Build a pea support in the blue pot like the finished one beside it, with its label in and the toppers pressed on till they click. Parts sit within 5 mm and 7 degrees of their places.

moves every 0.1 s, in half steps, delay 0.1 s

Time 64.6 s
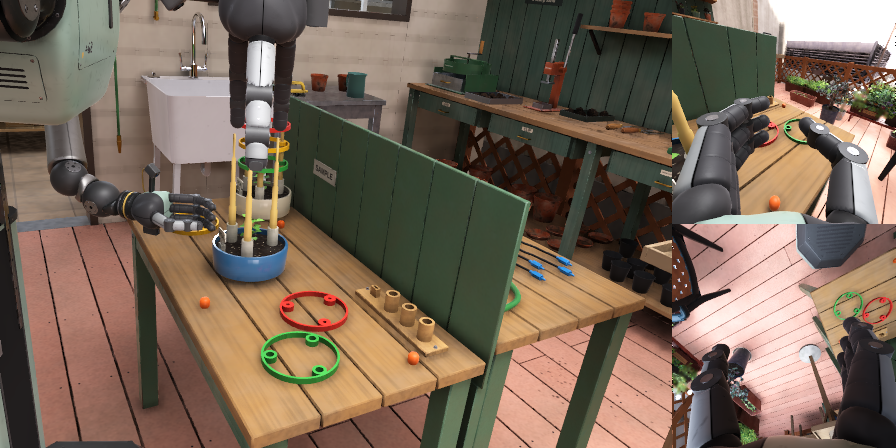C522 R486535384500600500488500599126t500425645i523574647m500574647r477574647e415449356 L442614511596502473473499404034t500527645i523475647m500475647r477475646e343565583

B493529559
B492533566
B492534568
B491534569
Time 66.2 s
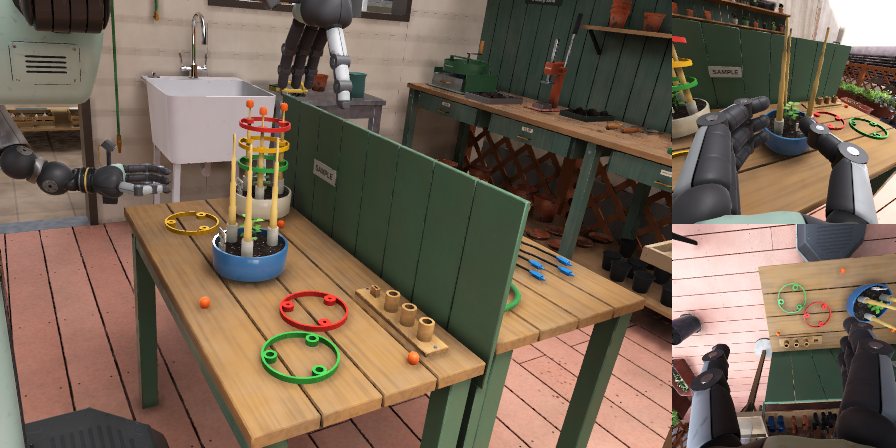C522 R497535459500600500451500587126t500425645i523574647m500574647r477574647e445449406 L408614559599502511511498401034t500527645i523475647m500475647r477475646e288565586

hold
R495522497511508497500t500502500i500498500m500498500r500498500
R490546497523514497500t500505500i500495500m500495500r500495500
R485560493532518498500t500508500i500492500m500492500r500492500e489596409
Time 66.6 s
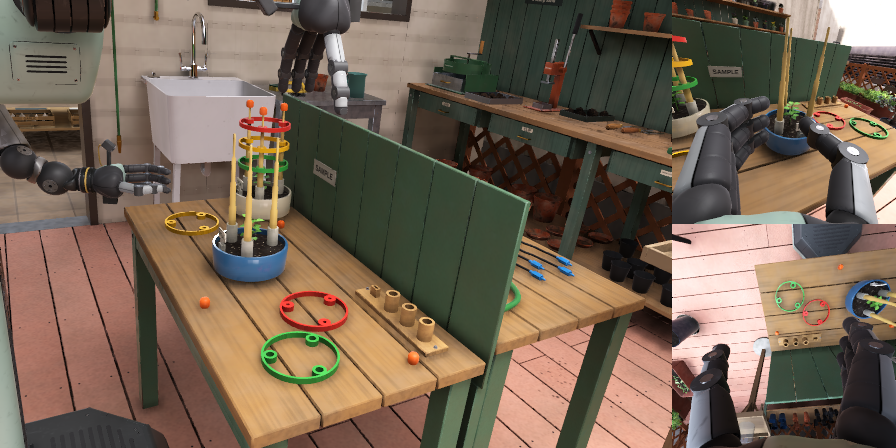C522 R497538459501600505454496589126t500426645i523572647m500572647r477572647e444451403 L408614559599502511511498401034t500527645i523475647m500475647r477475646e288565586

R482562491533520499500t500510500i500490500m500490500r500490500e477606409
R482564499531518500500t500510500i500490500m500490500r500490500e478600428
R484564507524514503500t500508499i500490499m500490499r500490499
R485562514517510503500t500507499i500489499m500489499r500489499
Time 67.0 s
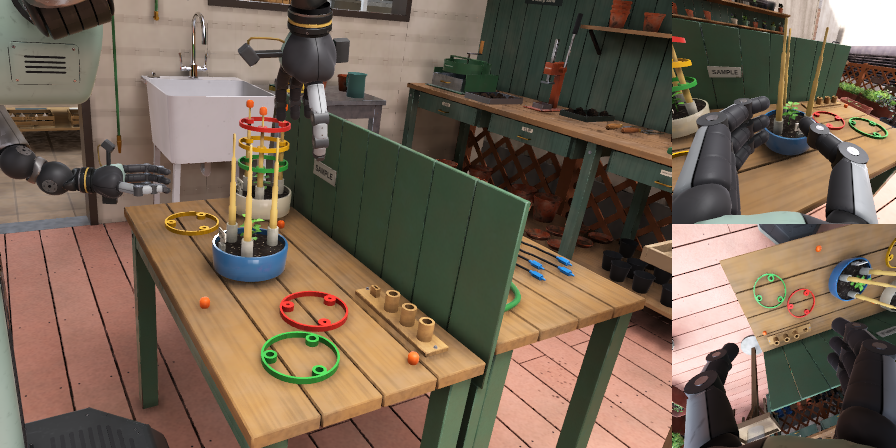C522 R494552458503596527467475591105t500437646i523560647m500560647r477560647e441472385 L408614558599502511511499401034t500527645i523475647m500475647r477475646e288565586

R486562520511506504500t500506500i500489500m500489500r500489500
R489560522509504505500t500506500i500489500m500489500r500489500
R491560523509502505500t500508500i500489500m500489500r500489500
R492560521506500506500t500509500i500489500m500489500r500489500
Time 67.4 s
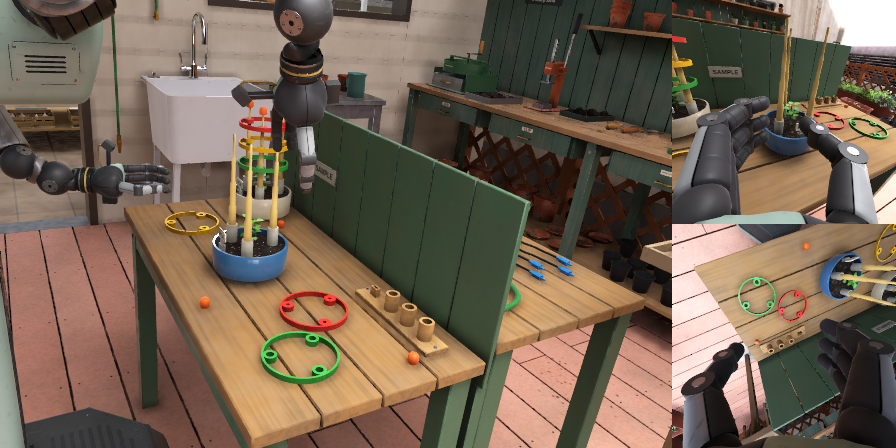C522 R491566463501593536472466590085t500444645i523546647m500546647r477546647e441482381 L408614559599502511511498401034t500527645i523475647m500475647r477475646e288565586

R491560523t500510500i500489500m500489500r500489500
R492560525501498503500t500510499i500488500m500488500r500488500
R493558526500498504500t500510500i500488500m500488500r500488500
R495560527500496504500t500510500i500488500m500488500r500488500
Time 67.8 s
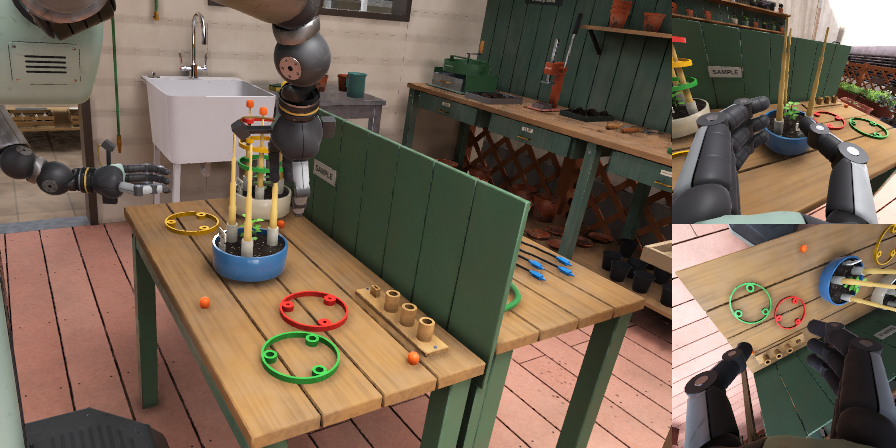C522 R490579467497593538472463589061t500454645i523533647m500533647r477533647e448491382 L408614559599502511511499401034t500527645i523475647m500475647r477475646e288565586

R496560526498496503500t500510500i500489500m500489500r500489500
R494558525496494502500t500511500i500495500m500495500r500495500
R494558525496494502500t500512500i500496500m500496500r500496500
R494558525495492501500t500512500
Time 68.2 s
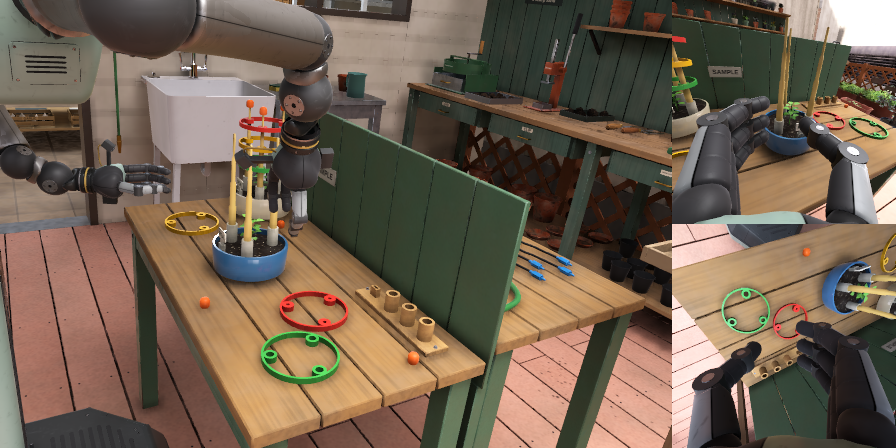C522 R489592473493593536470463588039t500465645i523522647m500522647r477522647e456508384 L408614559599502511511499401034t500527645i523475647m500475647r477475646e288565586

R493560526493492500500t500503500i500499500m500499500r500499500
R496560526493492500500t500512496i500493498m500493498r500493498
R497560524491492499500t500502500i500499500m500499500r500499500e524566538
R496558523491490499500t500504500e526548539
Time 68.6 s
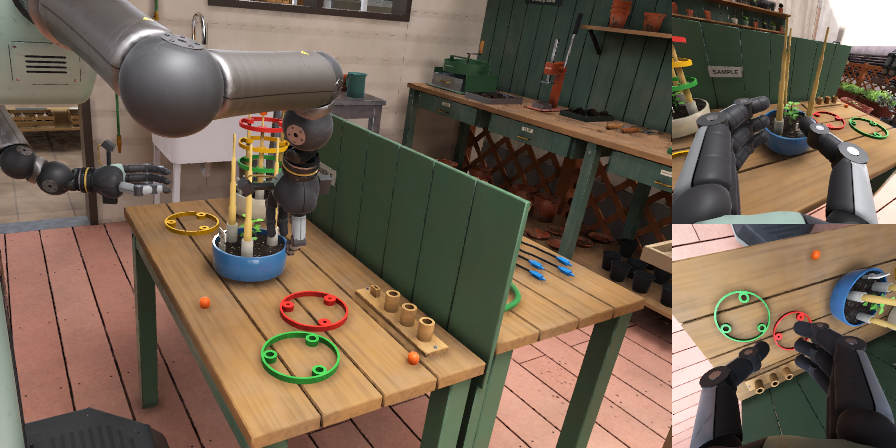C522 R488606478490594531465467588025t500476644i523518646m500518646r477518646e462527391 L408614559599502511511498401034t500527645i523475647m500475647r477475646e288565586

R494558522489488498500t500508498i500497499m500497499r500497499e528532538
R495560520489488498500t500521492i500490497m500490497r500490497e529528541
R498560520489488496500t500500501i500502501m500502501r500502501e527524540
R497562517487488494500e526522542
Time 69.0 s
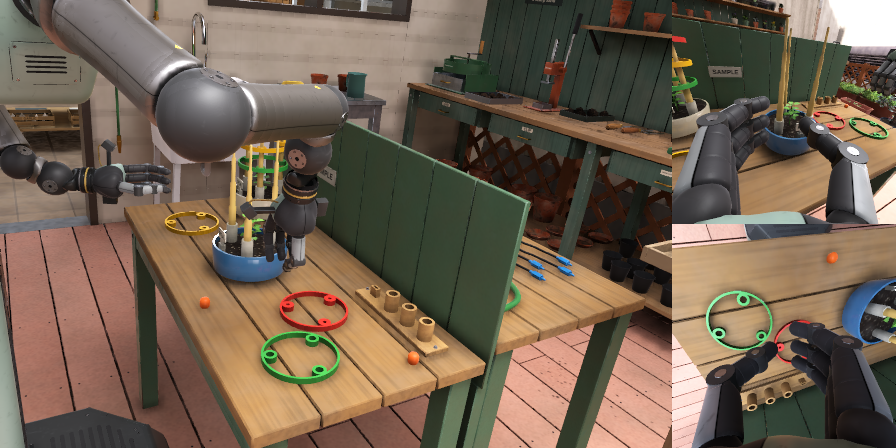C522 R487619483488597523457474587009t500487641i523513645m500513645r477513645e468535400 L408614559599502511511498401034t500527645i523475647m500475647r477475646e288565586

R497562512485486493500e524526542
R497562510486484492500e519530542
R496562507486484489500i500501500m500501500r500501500e518526544
R498562503484484488500t500499500e515524542
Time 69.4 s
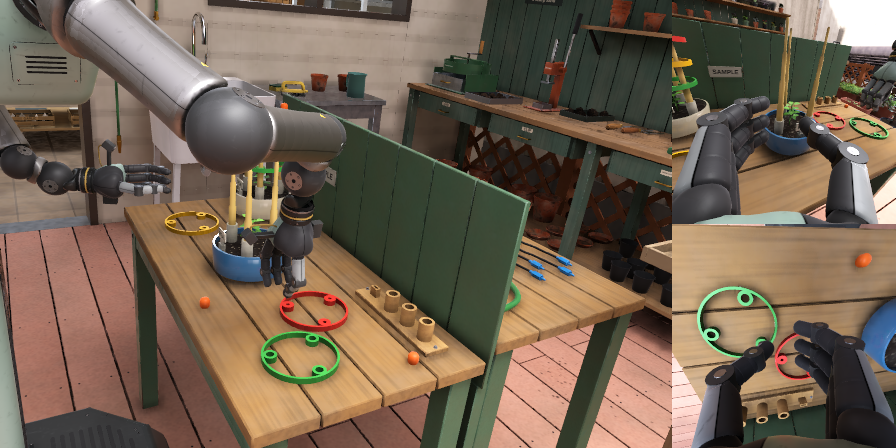C522 R487634485491599512446485583023t500479645i523520647m500520647r477520647e473541409 L408614559599502511511498401034t500527645i523475647m500475647r477475646e288565586

R496562502484484488500
R496552500487488490500
R496540500492490490500
R498520499
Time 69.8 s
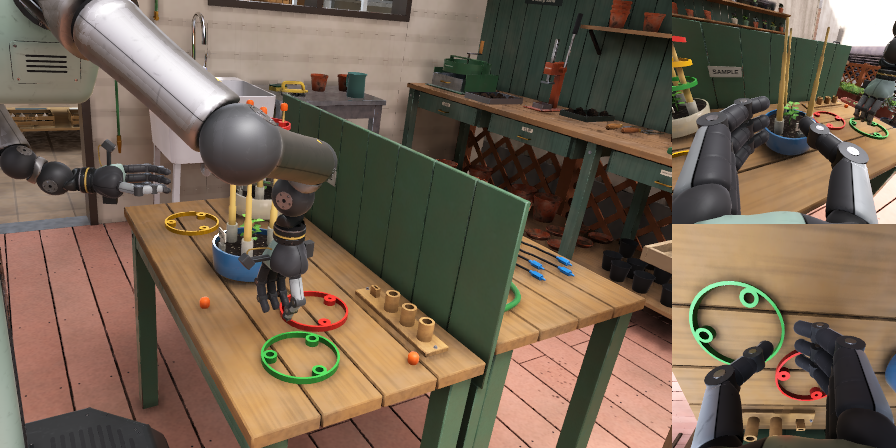C522 R487646485498600500437498578024t500478645i523520647m500520647r477520647e475547417 L408614559599502511511498401034t500527645i523475647m500475647r477475646e288565586

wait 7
R497498501
hold
hold
R498498499
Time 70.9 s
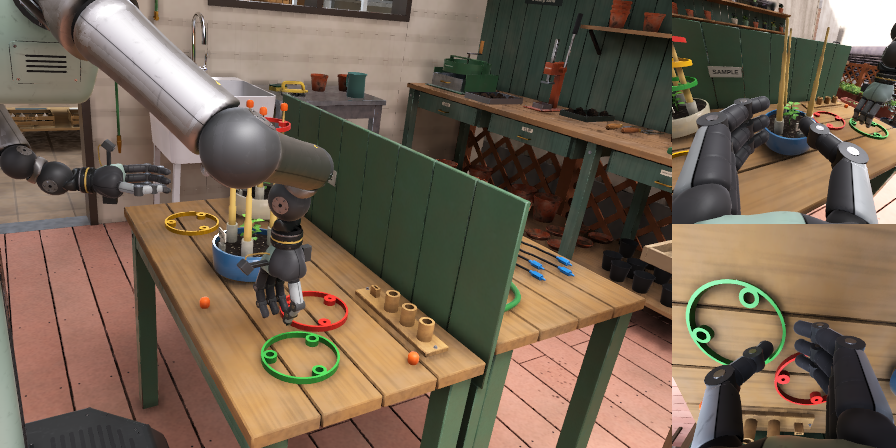C522 R487648485500600500436500577024t500478645i523520647m500520647r477520647e475549418 L408614559599502511511498401034t500527645i523475647m500475647r477475646e288565586

R498506499t500503500i500496500m500496500r500496500
R497522501t500503499i500498499m500498499r500498499
R496536500t500501500i500498500m500498500r500498500
R496538500t500501500i500499500m500499500r500499500
R497536501t500506498i500497499m500497499r500497499
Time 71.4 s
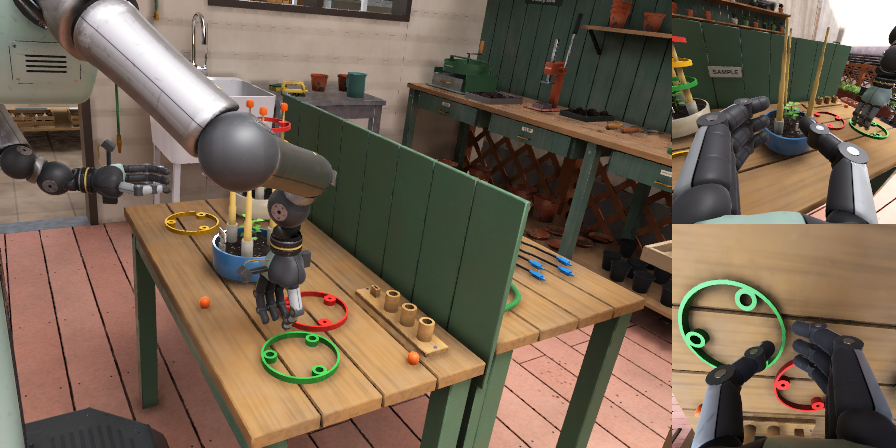C522 R487652485500600500436500577020t500480644i523518646m500518646r477518646e474550419 L408614559599502511511498401034t500527645i523475647m500475647r477475646e288565586

R497532501t500501500i500499500m500499500r500499500
R497524501t500502500i500499500m500499500r500499500
Rt500505498i500497499m500497499r500497499
Rt500500501i500499500m500499500r500499500
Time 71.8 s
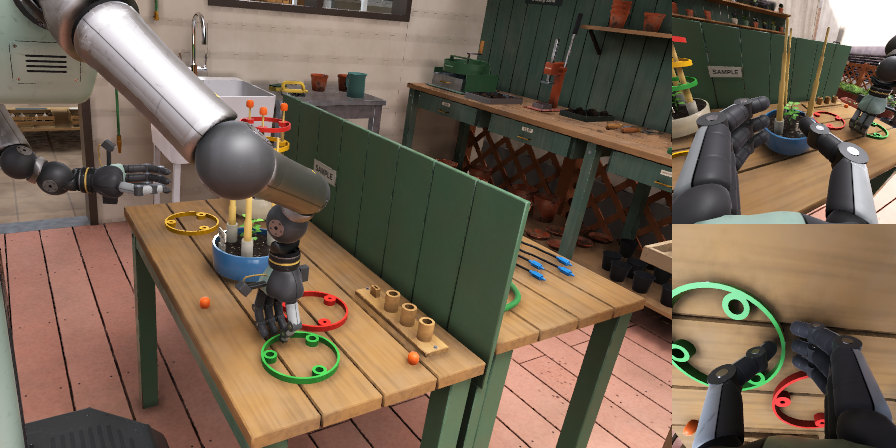C522 R486659485500600499436500577016t500482644i523516646m500516646r477516646e473554421 L408614559599502511511498401034t500527645i523475647m500475647r477475646e288565586

R498498499t500498501i500501500m500501500r500501500
Rt500500502i500499501m500499501r500499501
Rt500503501i500496501m500496501r500496501
Rt500505500
Rt500505500i500495500m500495500r500495500
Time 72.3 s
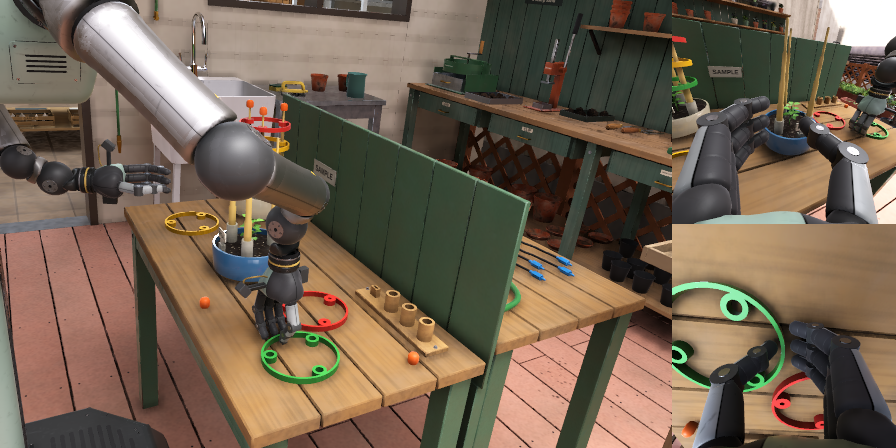C522 R486660485500600500436500577013t500484645i523514647m500514647r477514647e473554421 L408614559599502511511498401034t500527645i523475647m500475647r477475646e288565586

Rt500505500i500494500m500494500r500494500
Rt500505500i500494500m500494500r500494500
Rt500505500i500494500m500494500r500494500
Rt500501499i500499499m500498499r500499499
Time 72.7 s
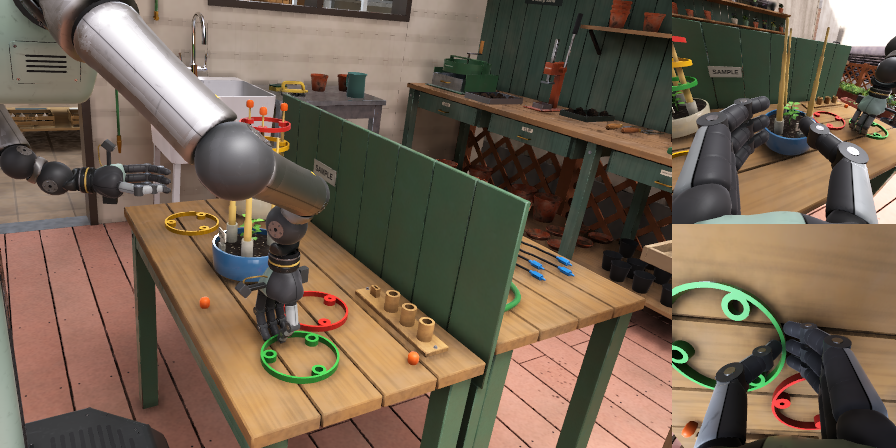C522 R486659485500600500436500577002t500489645i523508647m500508647r477508647e473554421 L408614559599502511511498401034t500527645i523475647m500475647r477475646e288565586

Rt500506497i500498498m500496497r500498498
Rt500511494i500496497m500493496r500496497
Rt500513493i500494497m500492496r500494497
hold
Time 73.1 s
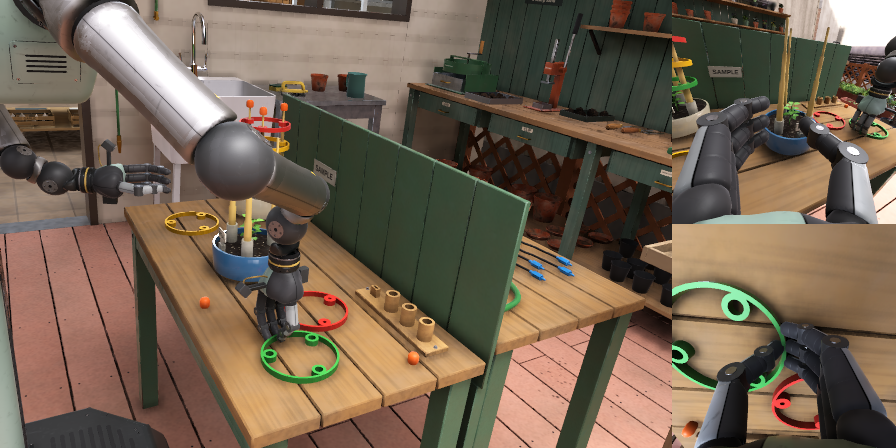C522 R486659485500600500436500577000t500491644i523505646m500508647r477505646e473554421 L408614559599502511511498401034t500527645i523475647m500475647r477475646e288565586

Rm500492497
Rt500511495
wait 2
R498478499500496500500
R497454501501490498500
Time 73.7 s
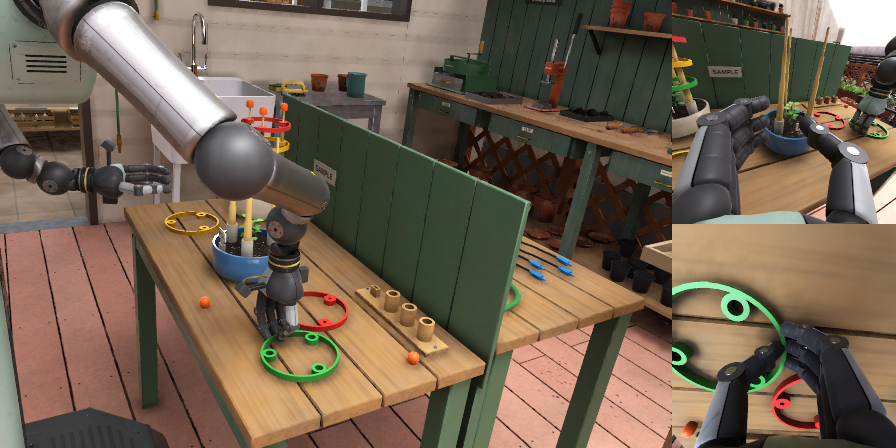C522 R486659485500600500436500577000t500491644i523505645m500508647r477505645e473554421 L408614559599502511511498401034t500527645i523475647m500475647r477475646e288565586

R496426511506476494500
R489410522509462493500
R488398532511454493500
R485398537513454494500
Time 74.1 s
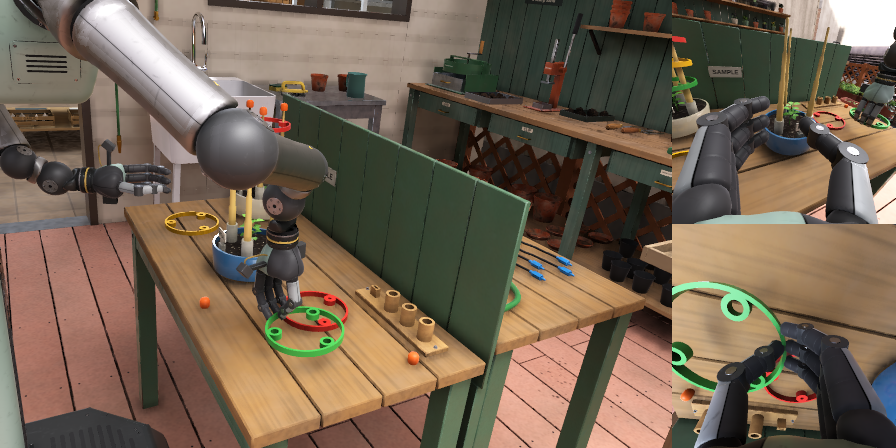C522 R486645488503600504424499565000t500491644i523505645m500508647r477505645e474548417 L408614559599502511511498401034t500527645i523475647m500475647r477475646e288565586

R484396542513456494500e521452496
R480396544510458495500e533438508
R479398546509460496500e536432514
R477400549511460497500e534428518
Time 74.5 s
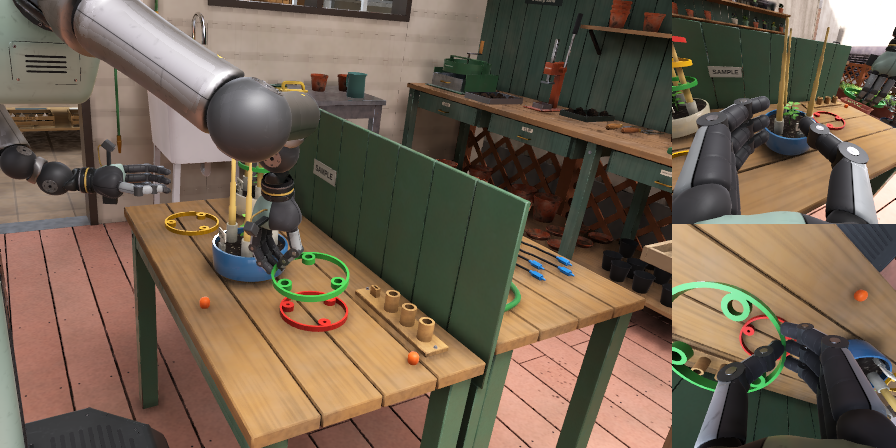C522 R483623497505599515407499536000t500491644i523505645m500508647r477505645e479537415 L408614559599502511512498401034t500527645i523475647m500475647r477475646e288565586

R476402551511460497500e531428523
R474402552510462499500e529424529
R470406554507466500500e529422536
R467408559507466500500e527422544
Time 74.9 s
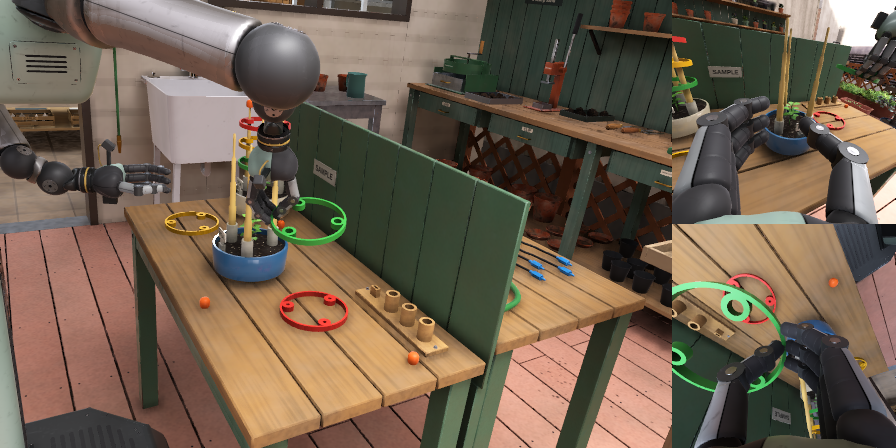C522 R478602508501597523400499507000t500491644i523505645m500508647r477505645e486521420 L408614559599502511511498401034t500527645i523475647m500475647r477475646e288565586

R462410563506466501500e524424557 Le499500502
R458414566502468501500e522424572
R451422571500470500500e518420586
R443434575496472500500e513414603
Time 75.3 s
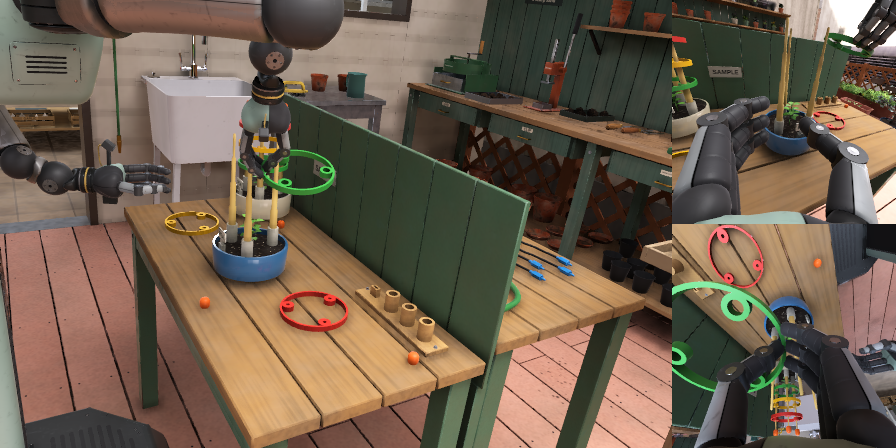C522 R470583522495596526402499482000t500491644i523505645m500508647r477505645e491504433 L408614559599502511511498401034t500527645i523475647m500475647r477475646e288565586

R435450577489474498500e503418628
R430462582483476497500e489420650
R428482581478476494500e473430666
R434500570476478490500e453434660
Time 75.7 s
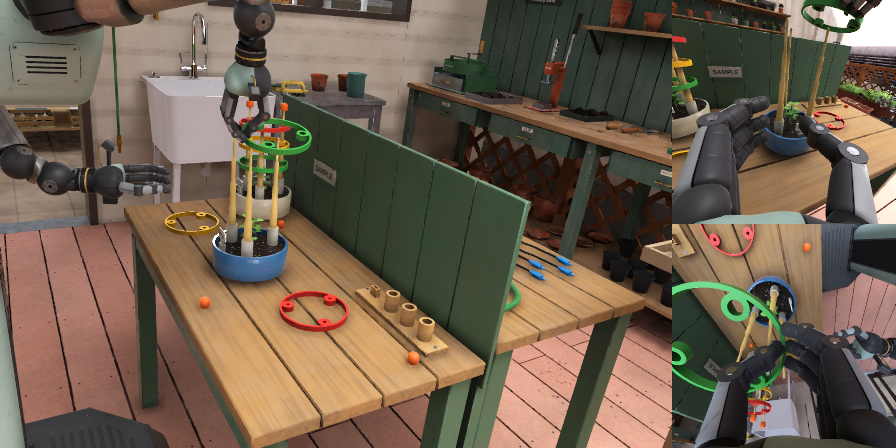C522 R457571538491598518407498463000t500491644i523505645m500508647r477505645e492486460 L408614559599502512512498401034t500527645i523475647m500475647r477475646e288565586

R452512548478482489500e452454627
R473516526486488492500e464480583
R489514507493494496500
R497508501497496498500
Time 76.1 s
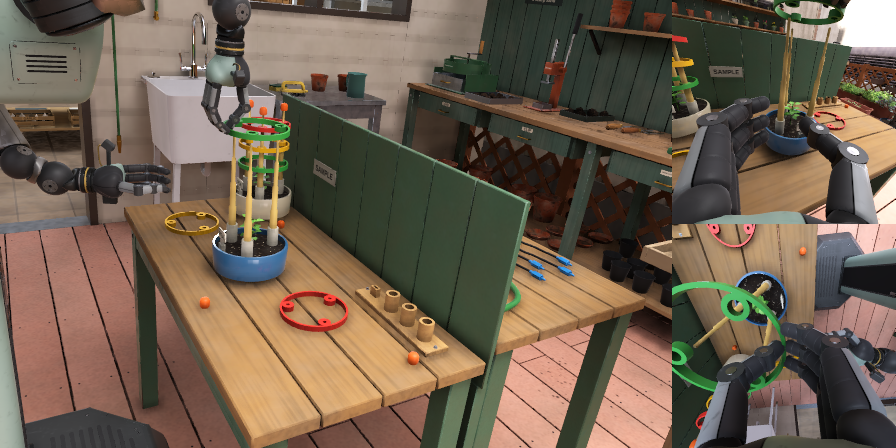C522 R447573550497600501413498452000t500491644i523505645m500508647r477505645e483477487 L408614560599501511512498401034t500527645i523475647m500475647r477475646e288565586

R498502499498498499500
R498500499e492490505
Rm500491496e492486502
hold
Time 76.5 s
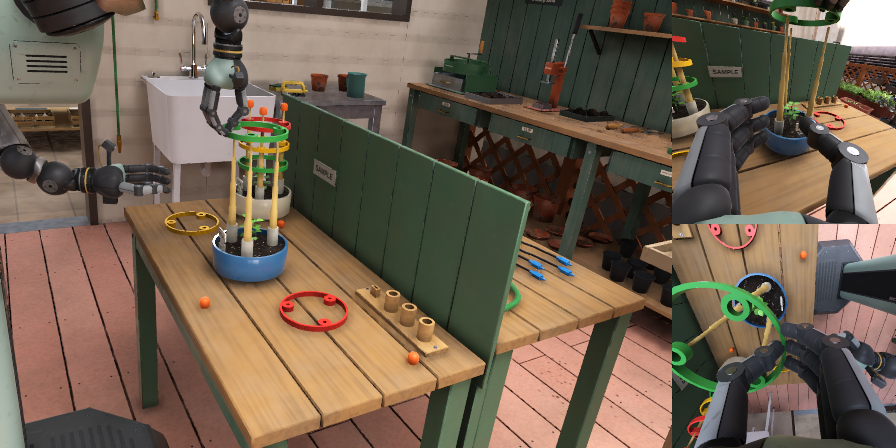C522 R446575550498600499413498450000t500491644i523505645m500508647r477505645e481476490 L408614559599502511511498401034t500527645i523475647m500475647r477475646e288565586

hold
hold
hold
hold
